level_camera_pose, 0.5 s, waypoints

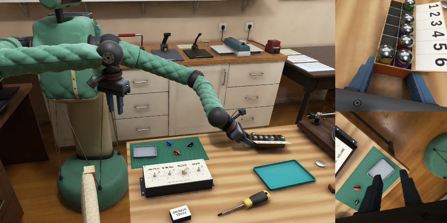R -190 429 774, -1 100 0, -90 -1 43, 29. L 389 660 896, 80 60 -1, -1 0 -100, 51. Camera 677, 0 49 87, 100 0 0
R453607444499600500410499543029 L597665474580560499499500400051

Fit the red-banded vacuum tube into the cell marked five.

R452607444 L597665474580560499499500400074
